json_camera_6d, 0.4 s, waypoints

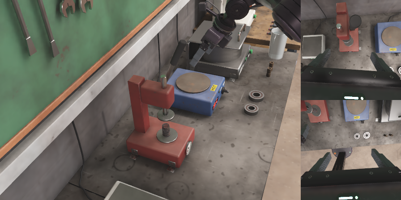R 341 -368 1115, 8 78 62, 44 -58 68, 110. L 172 -149 1062, -40 62 68, 54 -44 72, 110. Camera 1000, -8 -78 -62
{"right": {"position": [0.341, -0.368, 1.115], "rotation": [-0.893, -0.223, 0.391, 0.443, -0.584, 0.680], "gripper": 0.110}, "left": {"position": [0.172, -0.149, 1.062], "rotation": [-0.745, -0.649, 0.155, 0.535, -0.442, 0.720], "gripper": 0.110}}

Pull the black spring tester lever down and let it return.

{"done": true}
